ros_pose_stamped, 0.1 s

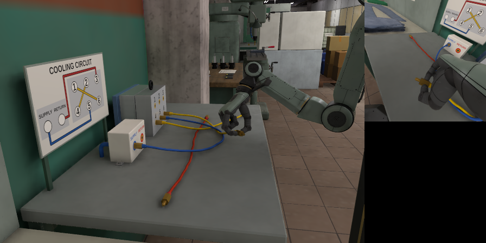R 239 364 893, -33 -8 -94, -14 99 -3, 6, tips 22 38 129, 24 70 130, 8 54 75, -13 52 68. Base. Camera -711 792 1277, 93 -21 -30, -23 -97 -3
pose: {position: {x: 0.2388, y: 0.3640, z: 0.8931}, orientation: {x: 0.065, y: -0.983, z: 0.027, w: 0.172}}
gripper: {position: 0.0057}
thumb: {thumb_x: 0.0224, thumb_y: 0.0376, thumb_z: 0.1287}
index: {index_x: 0.0244, index_y: 0.0702, index_z: 0.1297}
middle: {middle_x: 0.0078, middle_y: 0.0544, middle_z: 0.0754}
ring: {ring_x: -0.0133, ring_y: 0.0520, ring_z: 0.0676}
base: {forward: 0.0000, left: 0.0000, turn_left: 0.000}

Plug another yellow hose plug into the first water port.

pose: {position: {x: 0.2564, y: 0.3766, z: 0.8988}, orientation: {x: -0.015, y: -0.985, z: 0.013, w: 0.171}}
gripper: {position: 0.0000}
thumb: {thumb_x: 0.0235, thumb_y: 0.0465, thumb_z: 0.1248}
index: {index_x: 0.0256, index_y: 0.0633, index_z: 0.1267}
middle: {middle_x: 0.0078, middle_y: 0.0539, middle_z: 0.0756}
ring: {ring_x: -0.0133, ring_y: 0.0514, ring_z: 0.0678}
base: {forward: -0.0001, left: 0.0000, turn_left: 0.000}
